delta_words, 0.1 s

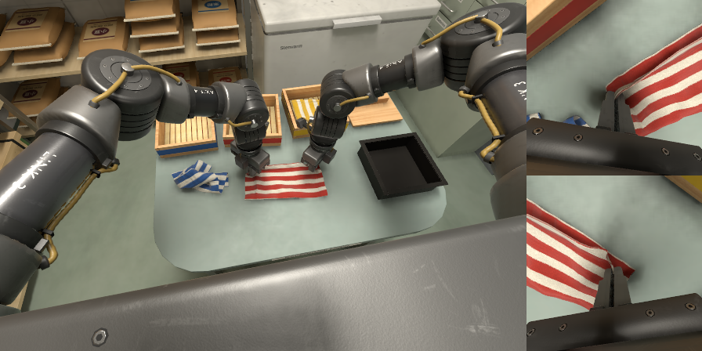R 158 658 402, 0 100 0, 63 0 78, 3. L -38 659 387, 0 100 0, 75 0 -66, 3. Camera 682, 0 87 49, 100 0 0

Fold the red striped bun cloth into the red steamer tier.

R right 3 down 1 away 3 tipaway 0 open 15 L left 3 down 1 away 3 open 8
